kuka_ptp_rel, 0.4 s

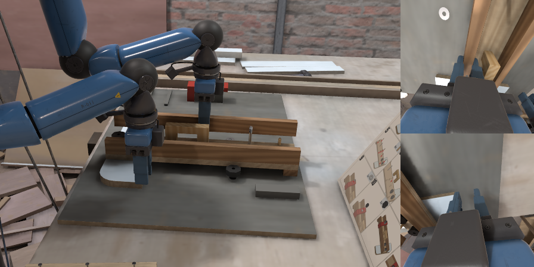R joints -43 4 100 0 -104 35, 360 40 879, 0 -1 -100, 14 -99 1, 29. L joints 12 3 105 0 -109 -4, 441 294 903, -1 0 -100, 14 -99 0, 18. Torso joints 758. Base. Camera 654 -749 1411, -19 87 -46, 98 22 2

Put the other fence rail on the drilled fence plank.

R: PTP_REL {A1 0.06, A2 -0.06, A3 0.07, A4 0.02, A5 0.01, A6 -0.06}
L: PTP_REL {A1 -0.93, A2 -0.13, A3 -0.56, A4 -0.23, A5 0.59, A6 1.10}
L: GRIP(0.0)
